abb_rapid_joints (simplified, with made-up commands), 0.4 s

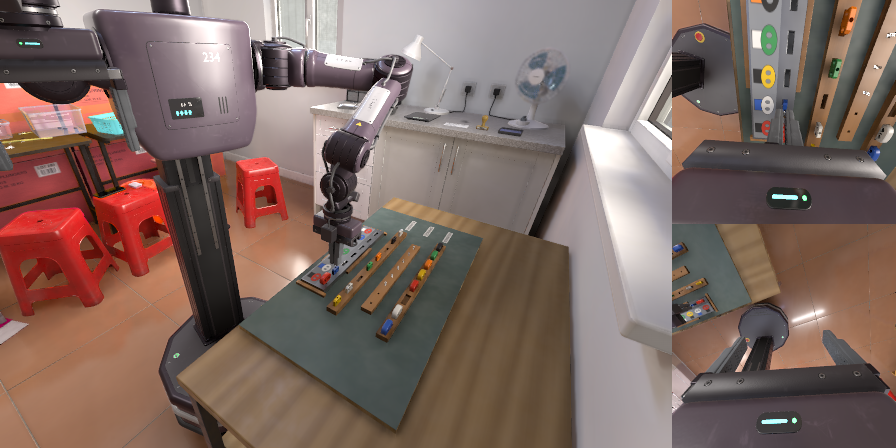R joints -9 138 37 123 -74 50 151, 374 -240 423, 0 0 -100, 0 -100 0, 110. L joints 88 45 -115 113 -65 -12 81, 384 178 69, 0 0 -100, 97 26 0, 3. Torso joints 730. Base. Camera 841 -242 536, -64 58 -50, 66 75 3
T_ROB_R: MoveAbsJ [-9.1,138.1,36.9,123.0,-74.1,49.6,150.8], v10, fine, tool0;
T_ROB_R: g_MoveTo 110.0;
T_ROB_L: MoveAbsJ [87.6,44.8,-115.4,113.2,-65.4,-11.9,81.0], v10, fine, tool0;
T_ROB_L: g_MoveTo 2.6;
Set_torso [729.5];
Set_base [0.0,0.0,0.0];

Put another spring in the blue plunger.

T_ROB_R: MoveAbsJ [-9.2,138.1,36.9,123.1,-74.1,49.6,150.9], v10, fine, tool0;
T_ROB_L: MoveAbsJ [87.1,44.8,-115.6,112.7,-64.9,-12.3,80.5], v10, fine, tool0;
T_ROB_L: g_MoveTo 4.1;
Set_base [0.1,0.0,0.0];
